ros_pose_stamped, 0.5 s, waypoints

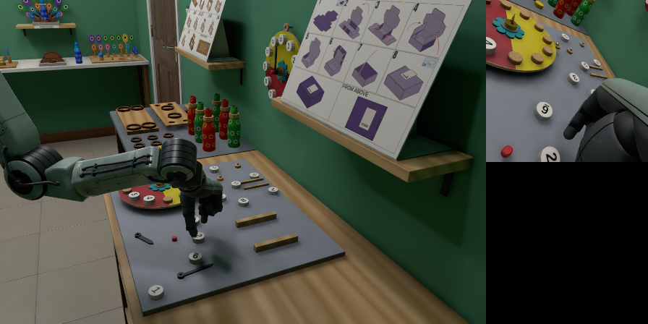R 351 -433 66, 0 0 -100, 98 20 0, 25, tips 19 26 148, 20 87 150, 8 52 89, -14 49 80. Base. Camera -303 -932 610, 79 45 -42, 51 -86 2
pose: {position: {x: 0.3506, y: -0.4325, z: 0.0660}, orientation: {x: 0.632, y: 0.775, z: -0.001, w: 0.001}}
gripper: {position: 0.0250}
thumb: {thumb_x: 0.0193, thumb_y: 0.0256, thumb_z: 0.1484}
index: {index_x: 0.0195, index_y: 0.0870, index_z: 0.1500}
middle: {middle_x: 0.0078, middle_y: 0.0525, middle_z: 0.0894}
ring: {ring_x: -0.0136, ring_y: 0.0486, ring_z: 0.0798}
base: {forward: 0.0000, left: 0.0000, turn_left: 0.000}

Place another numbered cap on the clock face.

pose: {position: {x: 0.3504, y: -0.4298, z: 0.0350}, orientation: {x: 0.631, y: 0.776, z: 0.000, w: -0.001}}
gripper: {position: 0.0176}
thumb: {thumb_x: 0.0194, thumb_y: 0.0306, thumb_z: 0.1484}
index: {index_x: 0.0197, index_y: 0.0806, index_z: 0.1500}
middle: {middle_x: 0.0077, middle_y: 0.0530, middle_z: 0.0890}
ring: {ring_x: -0.0136, ring_y: 0.0486, ring_z: 0.0799}
